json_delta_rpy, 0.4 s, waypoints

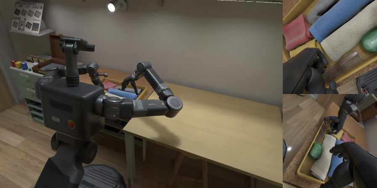R 426 -131 905, 0 0 -100, 11 99 0, 96, tips 15 -10 124, 21 103 125, 4 104 126, -13 104 122, -28 99 105. L 402 127 812, -50 1 -87, -87 1 50, 28, tips 16 -17 107, 16 -77 108, 6 -44 74, -10 -41 65, -21 -39 59. Base. Camera -577 -663 1602, 77 34 -54, 40 -92 -1

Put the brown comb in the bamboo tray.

{"right": {"position": {"x": 0.1, "y": 0.3, "z": 0.0}, "rotation": {"roll": -0.1, "pitch": 0.0, "yaw": 0.0}, "thumb": {"thumb_x": -0.1, "thumb_y": -0.2, "thumb_z": 0.5}, "middle": {"middle_x": -0.4, "middle_y": 0.4, "middle_z": 0.0}, "ring": {"ring_x": 0.0, "ring_y": 0.2, "ring_z": 0.0}, "little": {"little_x": -0.7, "little_y": 2.9, "little_z": -1.7}}, "left": {"position": {"x": 1.0, "y": -1.2, "z": 0.0}, "thumb": {"thumb_x": 0.0, "thumb_y": 0.8, "thumb_z": -0.4}, "index": {"index_x": -0.3, "index_y": 0.0, "index_z": 0.0}, "middle": {"middle_x": 0.0, "middle_y": 0.0, "middle_z": 0.1}, "ring": {"ring_x": 0.0, "ring_y": 0.0, "ring_z": 0.2}, "little": {"little_x": 0.2, "little_y": -0.3, "little_z": -0.3}}, "base": {"forward": 0.0, "left": -0.2, "turn_left": 0.0}}
